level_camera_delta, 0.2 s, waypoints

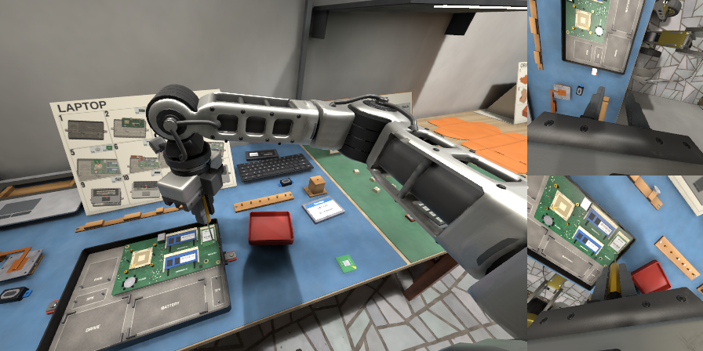R -119 306 256, -1 100 0, 35 0 94, 16. L -350 229 67, 0 100 0, 30 0 -95, 37. Base. Head -17 39. Camera 424, 0 63 78, 100 0 0

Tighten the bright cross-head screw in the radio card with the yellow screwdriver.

R500500500500440500484 L500500500 B500500500
